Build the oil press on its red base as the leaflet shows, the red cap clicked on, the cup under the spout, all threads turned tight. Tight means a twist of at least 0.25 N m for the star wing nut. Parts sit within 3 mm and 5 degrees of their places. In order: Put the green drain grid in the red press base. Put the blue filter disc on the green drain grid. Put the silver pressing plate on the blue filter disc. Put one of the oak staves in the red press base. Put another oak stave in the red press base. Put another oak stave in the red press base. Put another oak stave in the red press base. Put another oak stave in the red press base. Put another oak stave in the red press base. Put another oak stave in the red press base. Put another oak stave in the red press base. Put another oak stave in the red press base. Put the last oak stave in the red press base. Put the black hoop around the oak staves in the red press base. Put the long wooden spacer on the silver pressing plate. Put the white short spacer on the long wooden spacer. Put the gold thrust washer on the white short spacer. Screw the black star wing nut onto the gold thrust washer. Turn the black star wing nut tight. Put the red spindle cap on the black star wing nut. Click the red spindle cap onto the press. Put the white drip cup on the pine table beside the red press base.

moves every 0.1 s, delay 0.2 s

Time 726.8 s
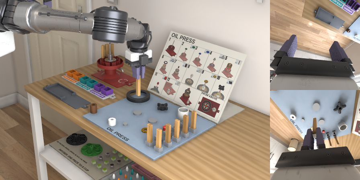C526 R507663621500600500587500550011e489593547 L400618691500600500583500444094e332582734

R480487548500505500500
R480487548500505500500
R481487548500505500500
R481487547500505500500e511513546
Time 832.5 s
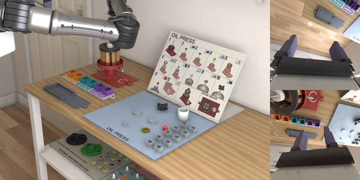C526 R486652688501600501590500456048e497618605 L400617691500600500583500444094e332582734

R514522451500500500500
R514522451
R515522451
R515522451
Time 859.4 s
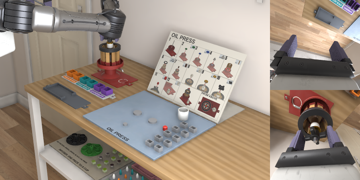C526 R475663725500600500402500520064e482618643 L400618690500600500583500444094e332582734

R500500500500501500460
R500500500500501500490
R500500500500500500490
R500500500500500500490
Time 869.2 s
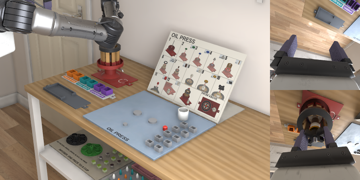C526 R475664725500600500584500446046e478629644 L400618690500600500583500444094e332582734

R501500501500556500500
R501500501500557500500e495507501
R501500501500557500500
R501500500500556500500
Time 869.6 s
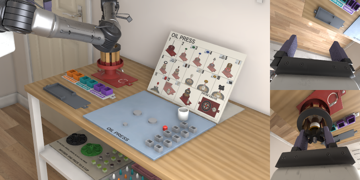C526 R475664725500600500515500401046e476632645 L400618690500600500583500444094e332582734

R501500500500556500500
R501500500500556500500e493509502
R501500500500553500518
R501500500500534500500
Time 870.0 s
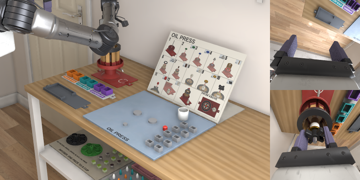C526 R475664725500600500436500423046e472637646 L400618691500600500583500444094e332582734

hold
hold
hold
hold
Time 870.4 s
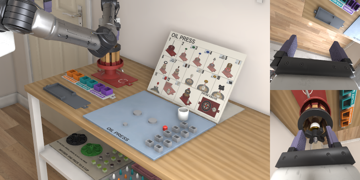C526 R475664725500600500416500445064e471638646 L400618690500600500583500444094e332582734

R500500500500500500500
R500500500
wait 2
R500500500500476500500
R500500500500453500500
R500500500500445500500e510488497
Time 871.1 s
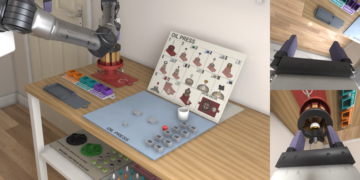C526 R475664725500600500419500442064e472638646 L400618690500600500583500444094e332582734

R500500500500444500500
R500500500500444500500
R500499500500444500500
R500500500500443500500
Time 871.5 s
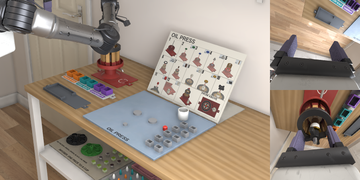C526 R475664725500600500488500401064e475633645 L400618690500600500583500444094e332582734

R500499500500443500500
R500500500500444500500e506489499
R500500500500444500500
R500500500500444500500
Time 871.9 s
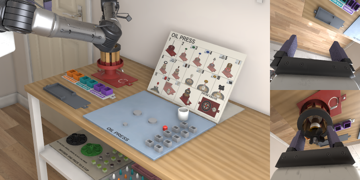C526 R475664725500600500567500425064e478629644 L400618691500600500583500444094e332582734

R500500500499444500500
R500500500500444500500
R500499500500444500500
R500500500500444500500
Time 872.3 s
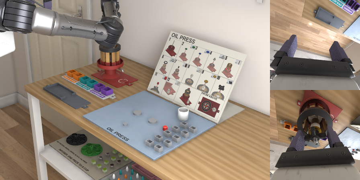C526 R475664725500600500600500500064e479626644 L400618690500600500583500444094e332582734

R500500500500443500500e504490500
R500500500500444500500
R500500500500444500500
R500500500500444500500
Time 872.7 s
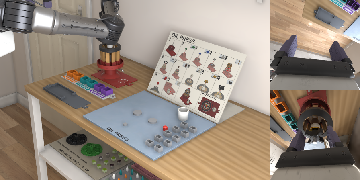C526 R475664725500600500566500575064e481622644 L400618691500600500583500444094e332582734

R500500500500444500500
R500500500500443500500
R500500500500443500500
R500500500500444500500e503491499
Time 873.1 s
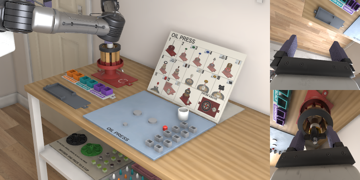C526 R475664725500600500488500599064e481621644 L400618690500600500583500444094e332582734

R501500500500444500500
R501499500500444500500
R500500500500448500460
R499500500500467500460
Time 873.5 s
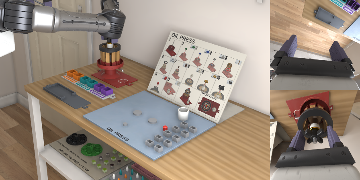C526 R475664725500600500417500556064e482618644 L400618690500600500583500444094e332582734

R499500500500488500460
hold
R500500500500501500460
R500500500500501500490
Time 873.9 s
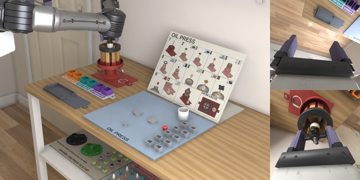C526 R475664725500600500402500520056e482617644 L400618690500600500583500444094e332582734

R500500500500500500490
R500500500500500500490
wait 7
R500500500500523500500
R500500500500547500500
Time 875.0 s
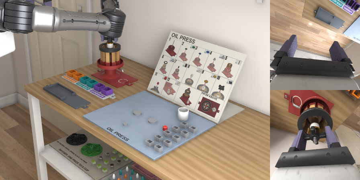C526 R475664725500600500402500520055e482617644 L400618690500600500583500444094e332582734

R500500500500556500500
R500500500500556500500e499503500
R500500500500556500500
R500500500500556500500
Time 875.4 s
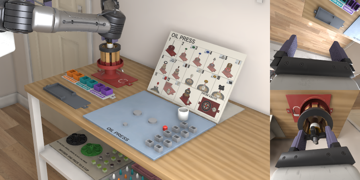C526 R475664725500600500435500576055e482619644 L400618690500600500583500444094e332582734

R500500500500557500500
R500500500500557500500
R500500500500556500500e499504500
R500500500500556500500
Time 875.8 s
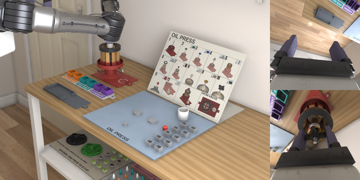C526 R475664725500600500513500599055e481622644 L400618690500600500583500444094e332582734

R500500500500556500500
R500500501500557500500
R500500501500557500500
R500500501500557500500
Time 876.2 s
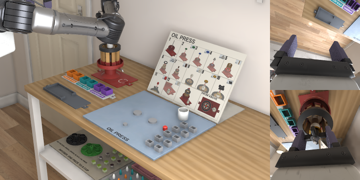C526 R475664725500600500583500556055e480625644 L400618690500600500583500444094e332582734

R500500501500556500500e497505500
R500500501500556499500
R501500501500557500500
R501500501500556500500
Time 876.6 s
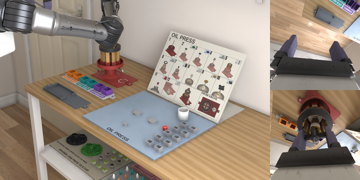C526 R475664725500600500597500475055e478627644 L400617690500600500583500444094e332582734

R501500501500556500500
R501500501500557500500e496507501
R501500501500557500500
R501500500500556500500
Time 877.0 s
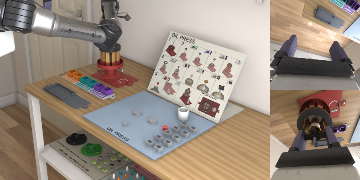C526 R475664725500600500546500411055e476631644 L400618690500600500583500444094e332582734

R501500500500556500500
R501500500500556500500
R501500500500557500500e493508503
R501500500500553500510
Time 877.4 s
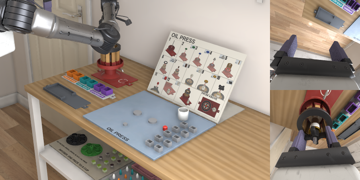C526 R475664725500600500464500407055e473636645 L400618691500600500583500444094e332582734

R501500500500533500509
hold
R501500500500502500500
hold
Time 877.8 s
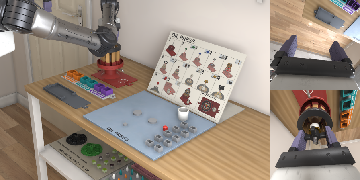C526 R475664725500600500417500445060e471638646 L400618690500600500583500444094e332582734

hold
hold
hold
hold
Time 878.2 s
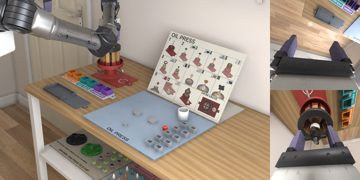C526 R475664725500600500416500445064e471638646 L400618690500600500583500444094e332582734

hold
R500500500500476500500
R500500500500453500500
R500500500500444500500
R500500500500444500500e509488498
R500500500500444500500
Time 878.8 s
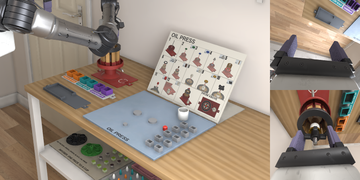C526 R475664725500600500448500414064e473635645 L400618690500600500583500444094e332582734

R500499500500444500500
R499500500500444500500
R500500500500443500500
R501500500499443500500
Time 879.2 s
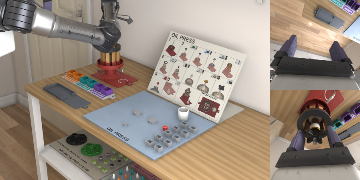C526 R475664725500600500530500405064e476631644 L400618690500600500583500444094e332582734

R501500500500444500500e506489499
R500499500500444500500
R500500500500444500500
R499500500500444500500
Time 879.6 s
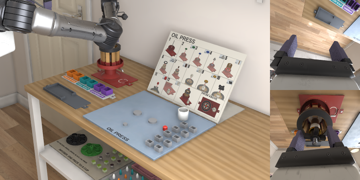C526 R475664725500600500591500459064e479627644 L400618691500600500583500444094e332582734

R500500500500444500500
R500499500500443500500
R500500500500444500500
R500500500500444500500e504490500
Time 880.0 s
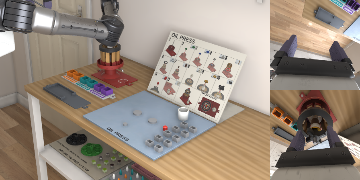C526 R475664725500600500591500541064e480624644 L400618690500600500583500444094e332582734

R500500500500444500500
R501499500500444500500
R500500500500444500500
R500500500500444500500
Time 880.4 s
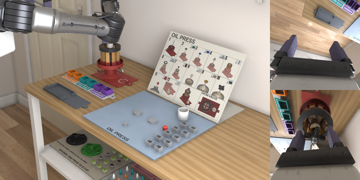C526 R475664725500600500529500596064e481621643 L400618690500600500583500444094e332582734

R500500500500443499500
R500500500500443500500
R500500500500444500500
R500500500500444500500e502493500
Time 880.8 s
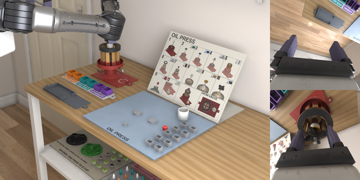C526 R475664725501600500448500585064e482619644 L400618691500600500583500444094e332582734

R500500500500448500460
R500500500500468500460
R499500500500488500460
hold
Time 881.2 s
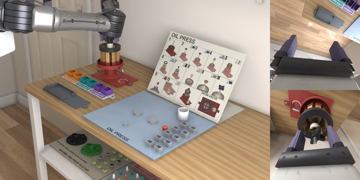C526 R475664725500600500403500524064e482617644 L400618691500600500583500444094e332582734

R500500500500500500460
R500500500500500500460
R500500500500500500490
R500500500500500500490
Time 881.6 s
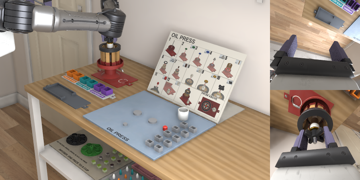C526 R475664725500600500402500520046e482617644 L400618690500600500583500444094e332582734

R500500500500500500490
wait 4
R500500500500524500500
R500500500500548500500
R500500500500557500500
R500500500500558500500e499503500
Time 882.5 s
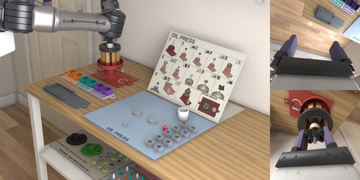C526 R475664725500600500415500552046e482618644 L400618690500600500583500444094e332582734

R500500500500558500500
R500500500500558500500
R500500500500558500500
R500500500500558500500
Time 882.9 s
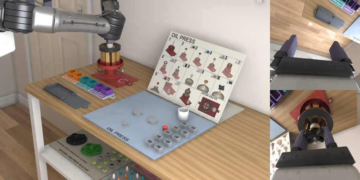C526 R475664725500600500485500599046e481620644 L400618690500600500583500444094e332582734

R500500500500557500500e499503500
R500500500500557500500
R500500501500558500500
R500500501500558500500
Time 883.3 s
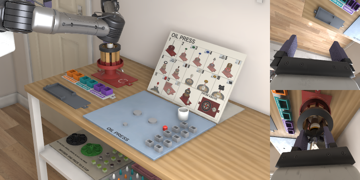C526 R475664725500600500565500576046e481623644 L400618690500600500583500444094e332582734

R500500501500558500500
R500500501500558500500
R500500501500558500500
R500500501500555500500e498504500
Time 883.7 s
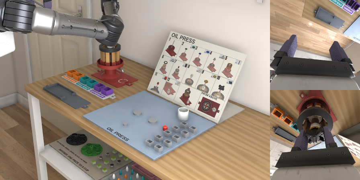C526 R475664725500600500600500499046e479626644 L400618690500600500583500444094e332582734

R501500501500539500500
R501500501500521499500
R501500501500513499500
R501500501500512500500
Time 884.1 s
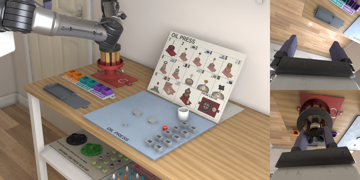C526 R475664725500600500583500444046e478628644 L400618690500600500583500444094e332582734

R501500501500512499500
R501500501500512499500
R501500501500512499500
R501500501500512499500
